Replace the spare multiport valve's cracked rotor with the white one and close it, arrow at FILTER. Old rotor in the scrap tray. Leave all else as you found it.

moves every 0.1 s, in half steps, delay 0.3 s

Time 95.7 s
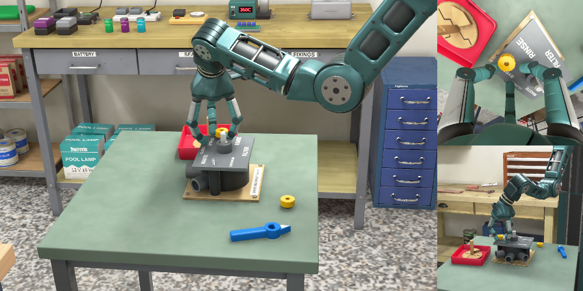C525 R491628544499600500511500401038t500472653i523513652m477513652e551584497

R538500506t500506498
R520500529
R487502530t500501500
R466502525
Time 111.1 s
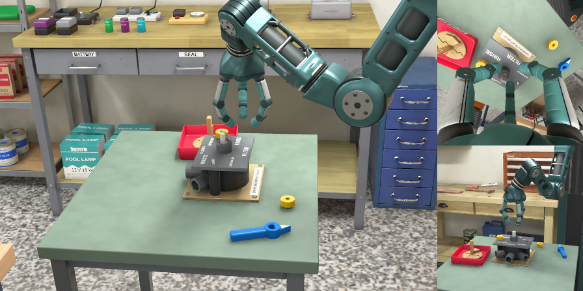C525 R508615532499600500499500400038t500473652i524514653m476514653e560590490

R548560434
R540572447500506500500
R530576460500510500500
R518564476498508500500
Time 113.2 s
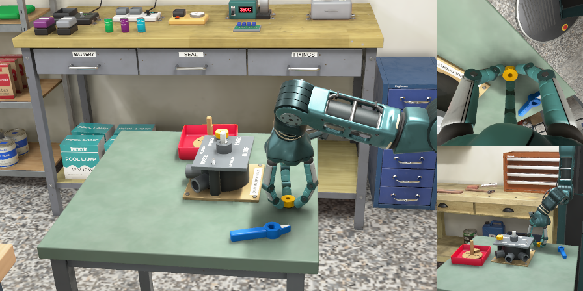C525 R527647506500600500505500400024t500480654i518510654m482510654e592597476

R489446504500482500500t500515493i481489490
R479432507500476500500
R462428512500470500500
R447434518500468500500
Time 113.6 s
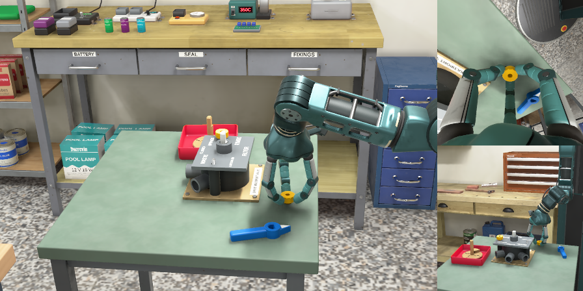C525 R527644506500600500508500400021t500481652i517510652m483510652e592597476

R434444522500468500500
R425454525500468500500
R421466527500468500500
R419476528500468502500
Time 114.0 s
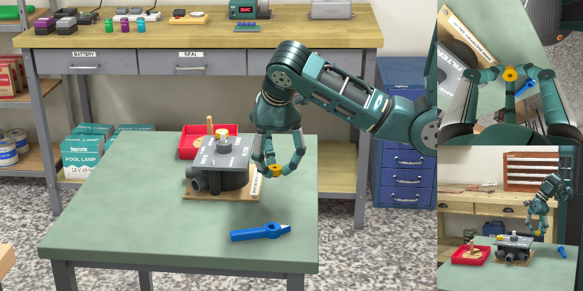C525 R519629509500600500529500404021t500481652i516510652m484510652e584597478

R423490527500470502500
R430500524500474500500
R451512515500480500500
R473518508500486502500
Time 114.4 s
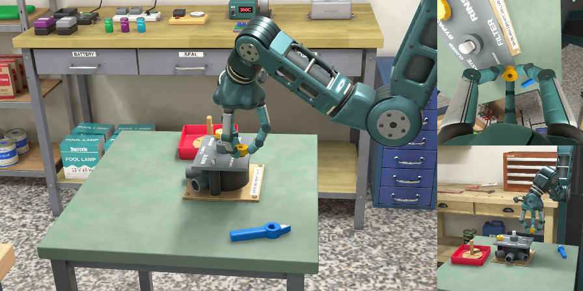C525 R504622514500600500549500413021t500481652i516510652m484510652e568593483

R490512502
R498504500502498502500
R500500500
hold
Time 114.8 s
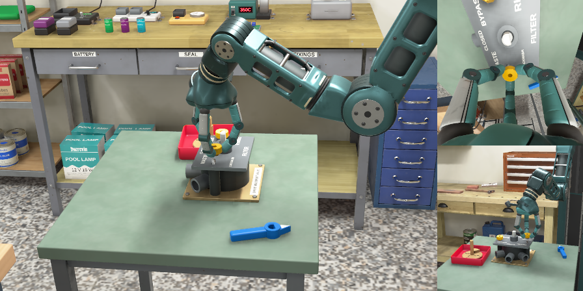C525 R491623519501600499565499424021t500481652i516510652m484510652e560590486

R500500500
R500506500
R502510498
R502512498
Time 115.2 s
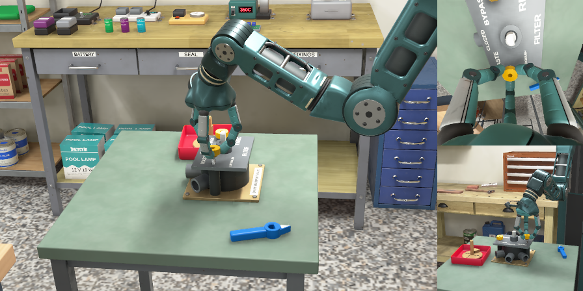C525 R490624519500600500565500424021t500481652i516510652m484510652e560590486

R500512498t500511495i486492492m514492492
R500510500t500504499i495497498m505497498
R500508500t500499500i501500500m499500500
Rt500499500
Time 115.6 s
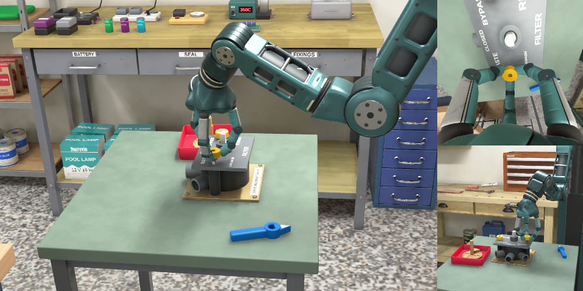C525 R491625519500600500565500424021t500481652i516510652m484510652e561591486

Rt500498500i502501500m499501500
Rt500498500i502501500m498501500
Rt500494500i505503500m495503500
Ri505503500m495503500
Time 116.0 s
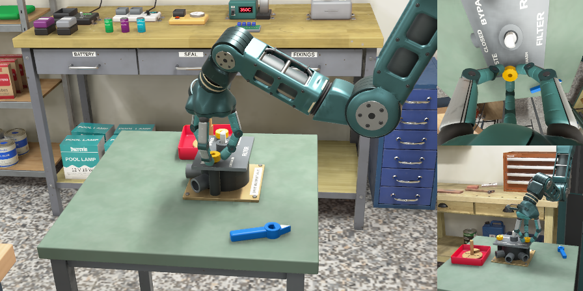C525 R490627518500600500565500424026t500479653i518511653m482511653e561591486

R498500498
R489502490
R480504483
R477504478
R483500475
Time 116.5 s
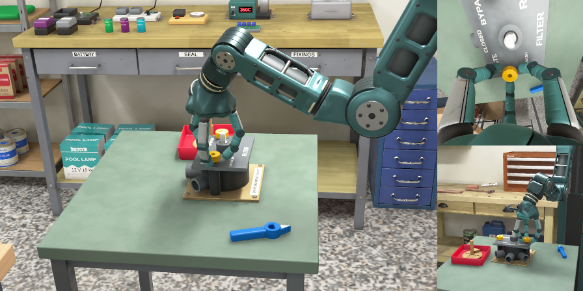C525 R490627518500600500565500424036t500473653i522513653m477513653e562591486

R508500477i496498499
R530500486i495497499
R530500513i498499500
R523500534
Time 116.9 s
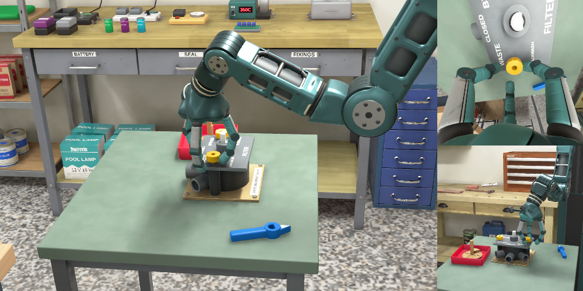C525 R487628514500600500565500424041t500473653i527516653m476514653e559590484

R536502532t500503499
R544500519
R528500527t500506498
R501500535t500506498
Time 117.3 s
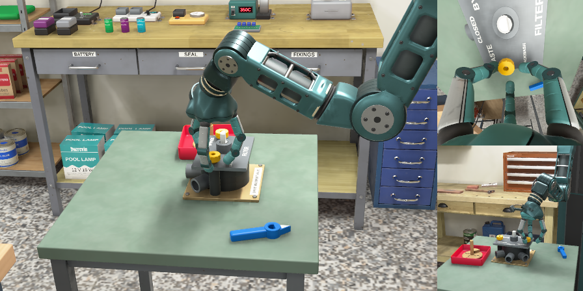C525 R491628515499600500566501425040t500469654i523513653m476514653e563592484

R471500518t500502499
R457502502t500499500
R455500516m503499499
R465502529m505497498
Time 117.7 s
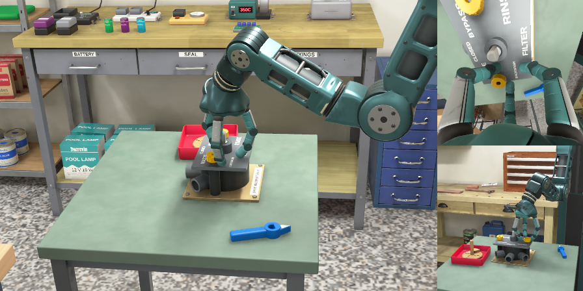C525 R497627522499600500565500424037t500474652i523514653m476514653e566592486

R466500511m507496498
R470498483500500500500m507496498
R497498467m503498499
R522500463m499500500
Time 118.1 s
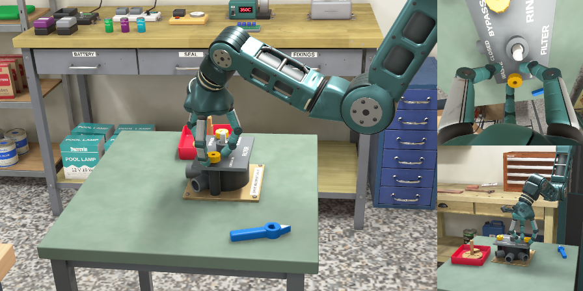C525 R488628524500600500566500424041t500473652i523514653m472516654e559590488

R509500455i499499499
R493500454
R507500465i495497498
R529500484i494496498
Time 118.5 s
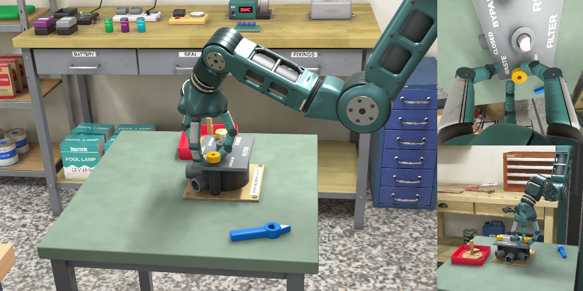C525 R487628519500600500566500424038t500473652i526515654m478513652e559590487

R530500515i497499499
R523500534i499500500
R536502530t500502500i501500500
R544502517t500504499
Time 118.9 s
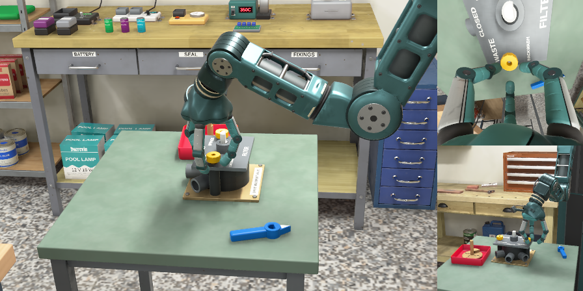C525 R490628512500600500566500424037t500473652i524514652m477513652e562591483

R528502527t500506499
R501500535
R471498518t500501499
R457502502t500499500
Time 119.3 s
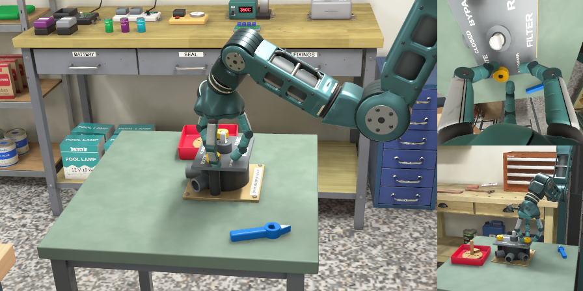C525 R496628518499600500566500425039t500469653i523513652m477513652e566593484

R455500516m502499500
R463500531m505497499
R466500513
R472500484m507496498
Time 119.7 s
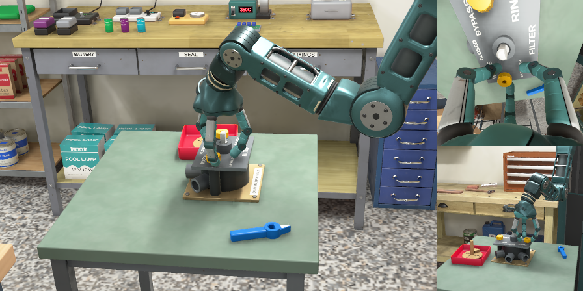C525 R493628521500600499566499425040t500474652i523513652m472516653e563591487

R497498465m502499499
R520498463
R509500455m499501500
R493500454
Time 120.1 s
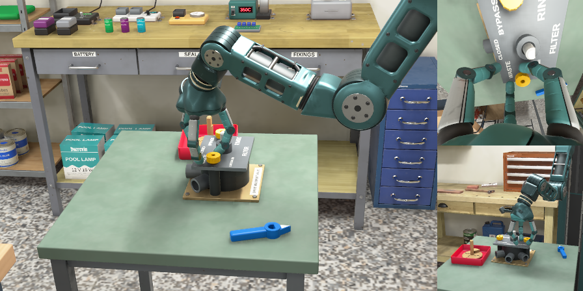C525 R485628523500600499566499424037t500473652i523513652m477513652e556588488

R507500465i495497499
R529500484i493496498
R530502515i497498499
R523500534i499500500
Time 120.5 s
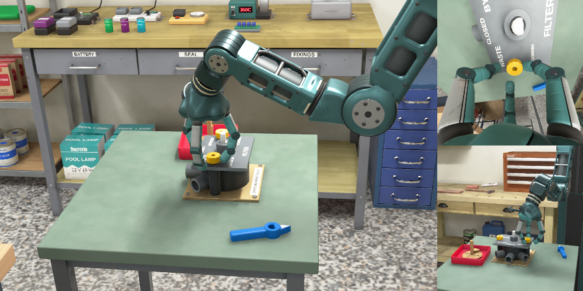C525 R487627515500600500566500424041t500473652i528516653m477513652e559590485

R536502530i501501501
R544502517t500504499
R527500524t500505499
R501500535t500506499
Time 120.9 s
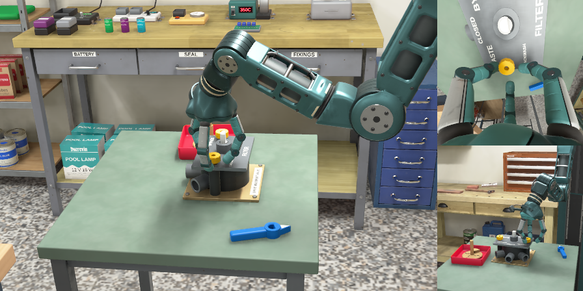C525 R491627515499600500566500425039t500469653i522513652m477513652e563592484

R473500518t500502500
R459502502t500499500
R455500516m502499500
R463500531
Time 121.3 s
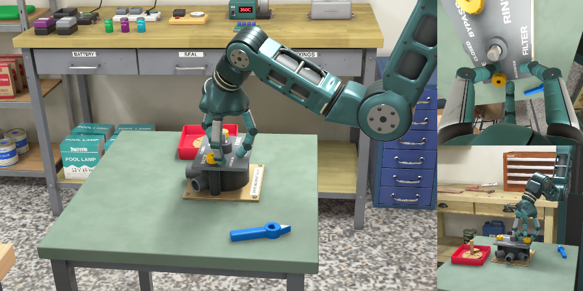C525 R497627521500600500566500424037t500473652i524514653m477514652e566592486

R464500513m507496499
R470500483
R497498467
R520498463m500500499
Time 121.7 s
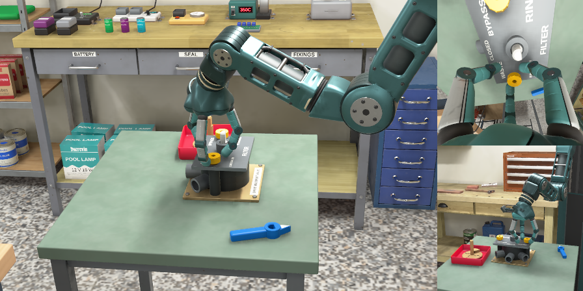C525 R489628524500600499566499425042t500473652i524514653m471516653e559590488

R509500455m499501500
R495500455
R509500465i495497498
R529502482i494496497
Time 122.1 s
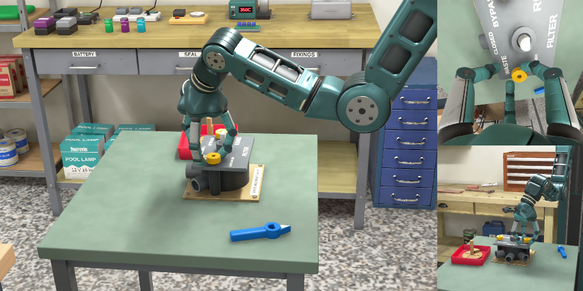C525 R487628520500600500566500424039t500473652i526515654m478513652e559590487

R528502514i498499499
R515498537
R506498539
R500498526t500503499
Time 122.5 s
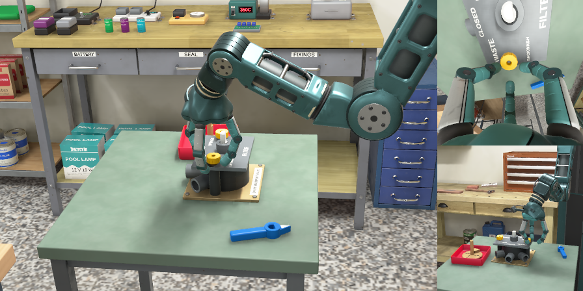C525 R490628512500600500566500424037t500472653i523514652m477513652e562591483

R494498511
Rt500503500i498499500m503499500
R498502500t500504500i497498500m504498500
Rt500504500
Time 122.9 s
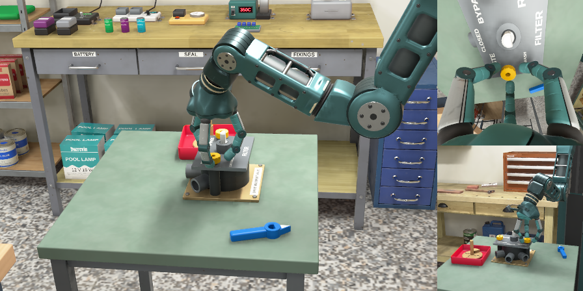C525 R491627518500600499566500425037t500472652i523513652m477513652e562591486

R502502500t500505500i496498500m504498500
R502502500t500504500i496498500m504498500
R500502500t500504500m500500501
Rt500499500i496498500m499500500
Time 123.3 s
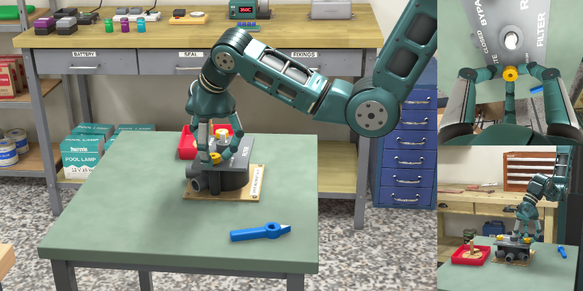C525 R490628519500600500566500424031t500476652i521512652m480512652e561591486

Rt500499500i499499500
Rt500510496i488493494m515491493
R500500500500504500500t500517492i482489489m521488488
R500500500500514500500t500513495i486492492m517490492
R498500500500524500500t500514493i483490490m519489489
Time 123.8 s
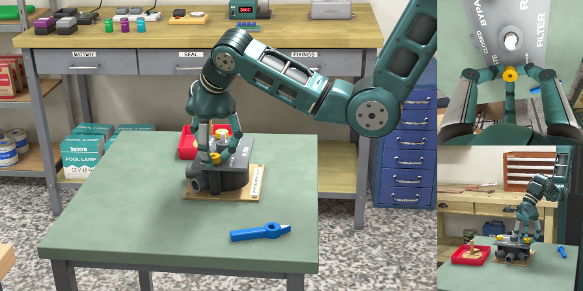C525 R491628519500600500566500424027t500479653i518510653m480512653e562591486

R498500500500532500500t500517492i481489488m523487487
R500500500500540500500t500519490i477487485m526485484
R498500500500544500500t500521489i475485483m529484481
R498498500500544500500t500523487i472484480m531482478
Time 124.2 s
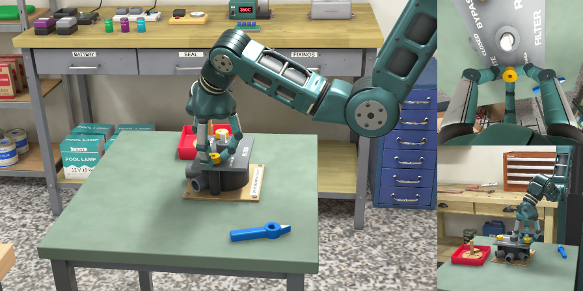C525 R491628519500600500558500418022t500481652i516509651m482511652e561591486

R498498500500544500500t500524487i471483479m533481477
R498498500500542500500
R498498500500536500500m532482477
R498498500500528500500
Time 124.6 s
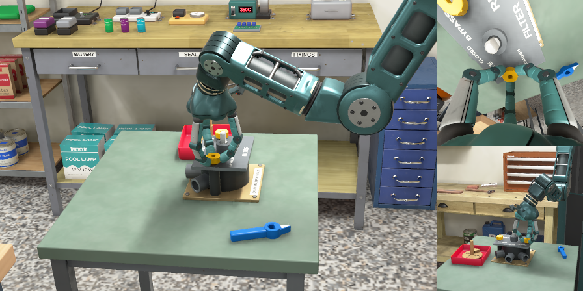C525 R491628519500600500530500405021t500482651i516509651m482510652e557589485

R498498502500516500500
hold
hold
Rt500517491i478488487m523487486
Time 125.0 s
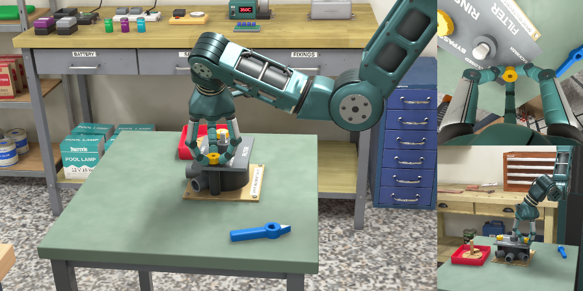C525 R491628519499600500504500400021t500482652i516509651m483510652e553587486

Rt500505498i493496497m507496497
R500496500t500499500i501500500m499500500
R500492500
R500478500
R502464498t500499499i500500499m500500499
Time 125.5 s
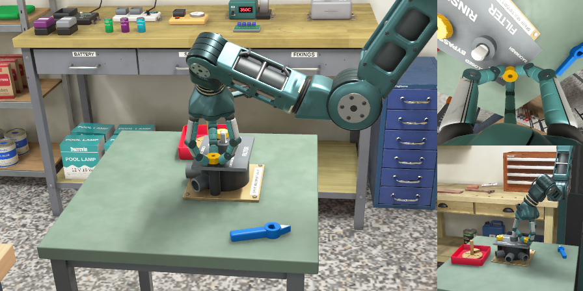C525 R491628519500600500502500400022t500482652i517510652m483510652e553587486

R510464487500498500500t500495500i504502500m496502500
R518472472500496498500t500488500i509505500m491505500
R533490452500494498500t500489501i509505501
R548510436500492500500
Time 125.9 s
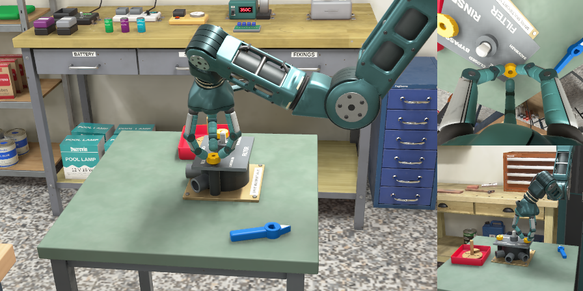C525 R491623519499600500502500400024t500480652i518510652m482511652e552587486

R556528425500490500500
R558538422500490500500i502501500
R556546423498490500500
R554550425498490498500
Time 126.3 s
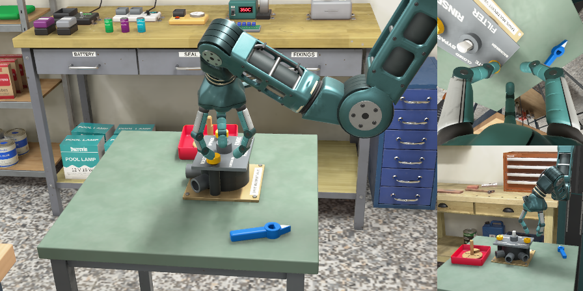C525 R497621509499600500506500400044t500469652i526515652m474515652e558590481

R551552431500492498500
R546552436500492500500
R533544452498494500500
R523534471498496500500
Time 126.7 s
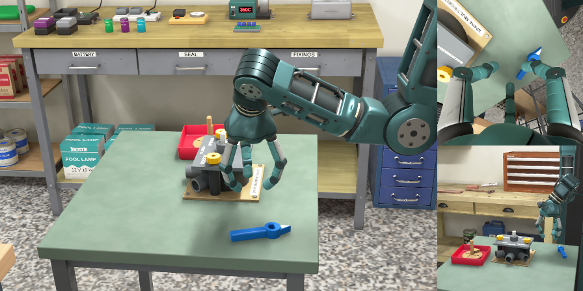C525 R510630492500600500514500401047t500468652i528516652m473516652e574595476

R510518487
R503506496
hold
hold
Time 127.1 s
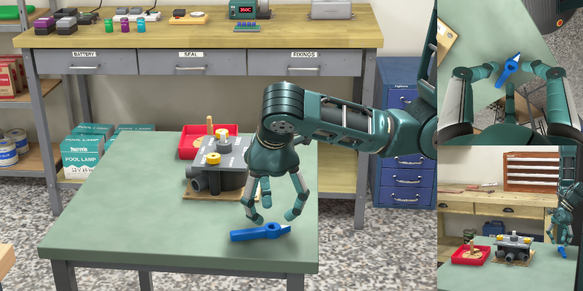C525 R518640481500600500518500402047t500468652i528516652m473516652e584597475

R498516500t500503500i498499500m502499500
R498530500t500505500i496498500m504498500
R500532500
R500524500t500505500i496498500m504498500
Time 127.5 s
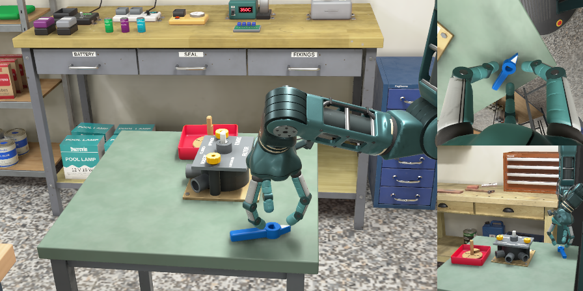C525 R518641481500600500518500402047t500468652i528516652m473516652e585597475

R500512500t500505500i496498500m504498500
Rt500505500i496498500
Rt500505500i496498500m504498500
Rt500501500i500500501m501500500
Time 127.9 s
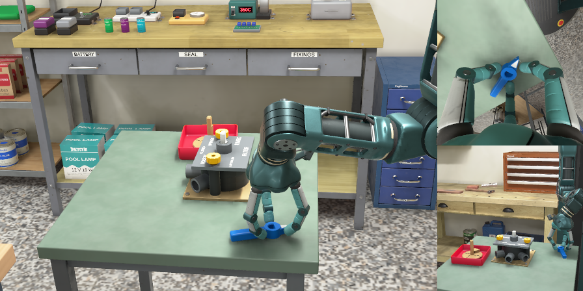C525 R518647481500600500518500402039t500473652i525514652m476514652e586597475

R500498500t500511495i487492494m514492494
R499484504t500522489i474485484m526485484
R496468512500504500500t500529482i465480474m534480475
R488450528500508500500t500530482i468481476m528484479
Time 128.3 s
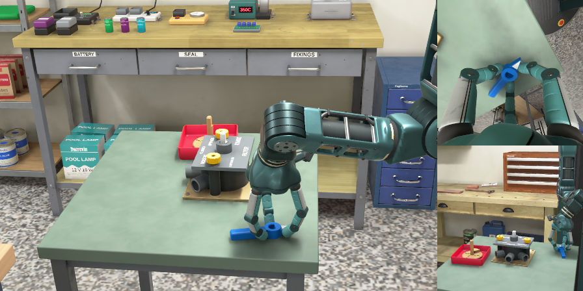C525 R518647481500600500518500402033t500476653i522513653m478513653e586597475

R479438547500510500500i469482478m527484481
R472436563500512500500t500532482i476485482m521487485
R469440572500514500500i476485482m521487485
R468444576500514500500i476484483m521486486
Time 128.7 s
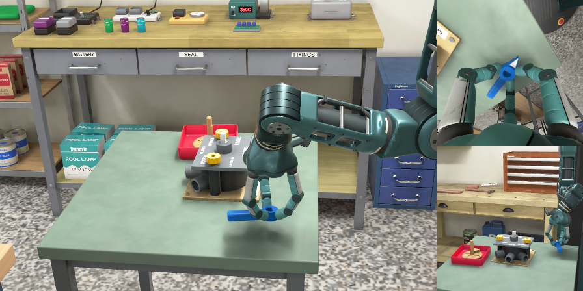C525 R516639485499600500515500401022t500474653i515508649m487507648e584597475

R466446580500514500500i477483483m520486486
R466450580502514498500i477483483m520485486
R465454582502514498500i477482483m520485485
R465458584500514500500t500533482i478482483m520484485
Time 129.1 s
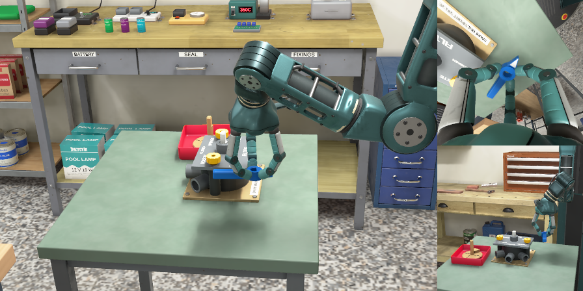C525 R509626501499600499504499400022t500474653i515509649m487508649e572595477

R465462584500512500500i478481482m519484485
R468474578502512500500i478481482m519484485
R472486567502510500500t500533481i479480482m519483485
R481502546502508502500i479480483m518483486
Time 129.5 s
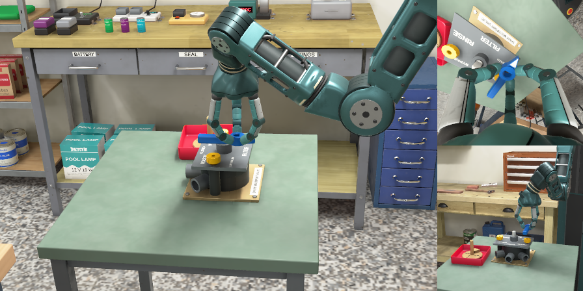C525 R502616519500600499494499400022t500475653i515509649m487508649e558590485

R490512525502506502500i479480483m518483486
R497512508i479480483m517483486
Ri480480483m517483486
Ri480479483m517483487
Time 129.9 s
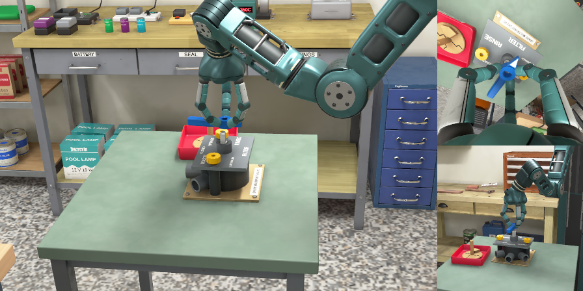C525 R496615532500600499487499401022t500475653i515509649m487508649e550584492

Ri480479483m516483487
Ri481479483m516483487
R497506495505496493500t500533480i481479483m515482487
R493514491510492487500i481479484m515482488
R493520493507494491500i481478484m514482488
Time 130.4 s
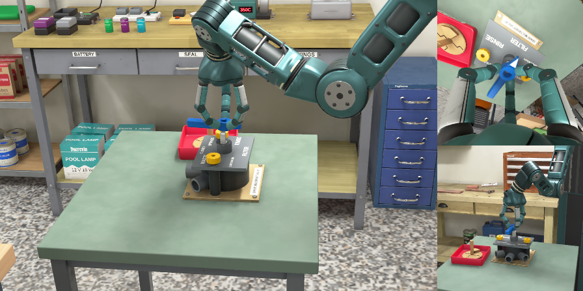C525 R496616533499600500486500401022t500475653i515509649m487508649e550584493

R498524498i482478484m514482488
R500524500i482478484m514482488
R500526500i482478484m513482488
R500528500t500534481i483478485m513482489
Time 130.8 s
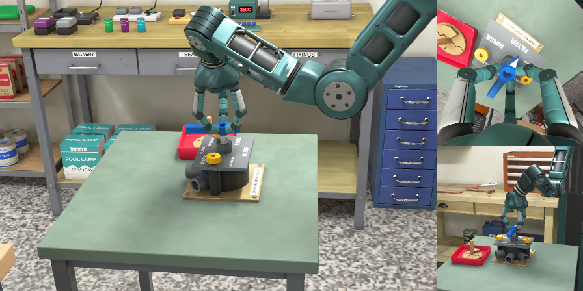C525 R495618532505600505490505401022t500475652i515509649m487508649e549584491

R500528500i483478484m513482489
R500520500t500534480i483477484m512482489
R500516500i483477485m511482490
R500508500i484477485m511482490
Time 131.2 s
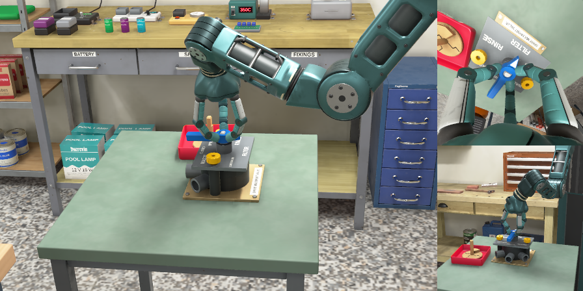C525 R495623532505600505490506401022t500475652i515509649m487508649e550585490

R500502500i484477486m511482491
R500500500i485477486m510482491
Ri485476486m510481491
Ri485476486m510481491
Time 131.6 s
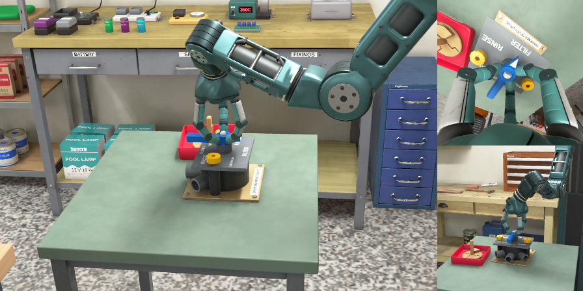C525 R495623532505600505490506401022t500475652i515509649m487508649e550585490

Ri485476486m509481491
Rt500527486i486484489m510489493
Rt500510496i496494497m502495498
Rt500499500i501500500m499500500
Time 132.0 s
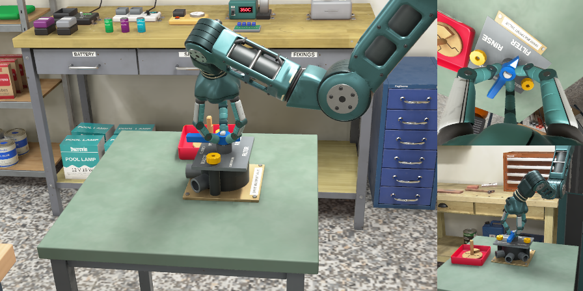C525 R495623532505600505490505401022t500475652i515509649m486508649e550585490

Rt500499500
Rt500499500i502501500m498501500
Rt500499499i502501500m498501500
Rt500495500i507504501m492504501
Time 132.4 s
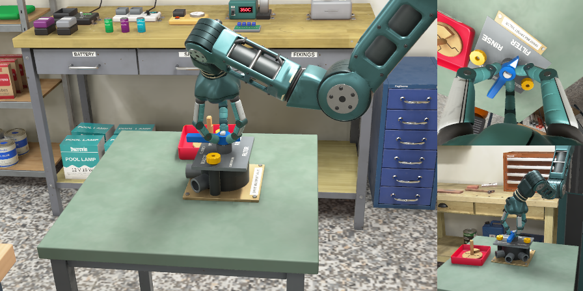C525 R495623532505600505490505401025t500473652i516509650m486508649e550585490

Rt500494500i510506502m488507502
Ri509505502m489506502
Rt500499500m493504502
Rt500502500
Rt500502500i501501501
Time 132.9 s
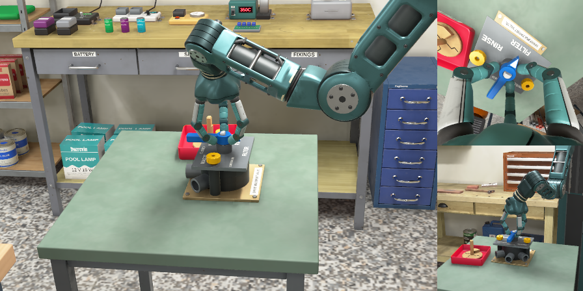C525 R495623532505600505490505401037t500468652i522513650m479512650e550585490

hold
hold
R500484500495500505500
R502466500490498513500
R506448501493492509500
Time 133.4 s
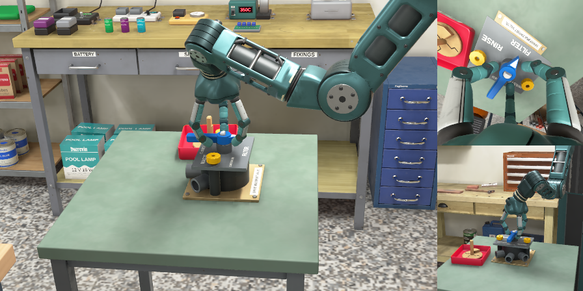C525 R495623532505600505490505401047t500468652i528516652m472516652e550585490

R510436498498486502500
R516430490500480500500
R525432483500478500500
R527448484500480500500
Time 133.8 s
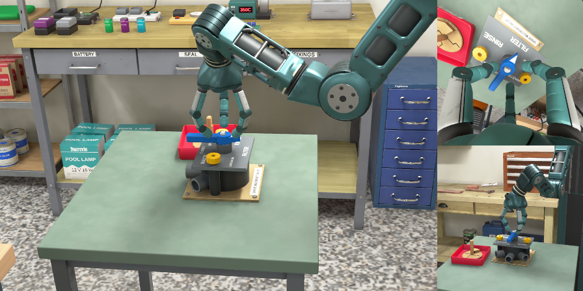C525 R496617532500600500492500400047t500468652i528516652m472516652e551585492

R522468487498486500500
R513486494498494498500
hold
R498500500500500500500
